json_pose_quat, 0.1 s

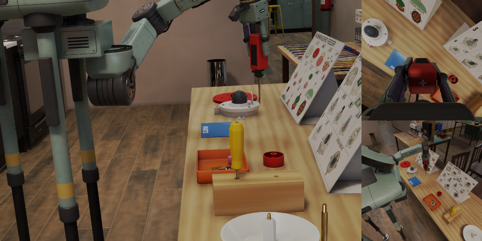R 655 196 1074, 17 11 -98, 60 -80 1, 41. Base. Camera 490 -1420 1291, -5 96 -26, 100 4 -6
{"arm": {"position": [0.655, 0.196, 1.074], "rotation": [0.026, -0.944, -0.312, -0.100], "gripper": 0.041}, "base": [0.000, 0.000, 0.000]}

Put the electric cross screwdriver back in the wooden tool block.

{"arm": {"position": [0.653, 0.127, 1.075], "rotation": [0.017, -0.956, -0.276, -0.101], "gripper": 0.030}}
